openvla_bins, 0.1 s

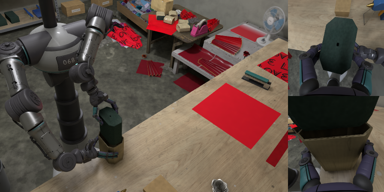R -134 183 920, 74 -19 65, 63 56 -55, 83, tips 0 -54 94, 8 54 94, -8 53 95. L -120 68 846, 45 82 36, -69 57 -44, 51, tips 0 34 96, 8 -28 97, -8 -28 97. Camera 827, 7 -74 -67

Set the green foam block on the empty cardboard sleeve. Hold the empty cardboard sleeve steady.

128 128 128 128 128 128 248 128 128 128 128 128 128 128 128 128 128 130 130 128 128 128 109 128 128 128 128 128 128 128 128 128
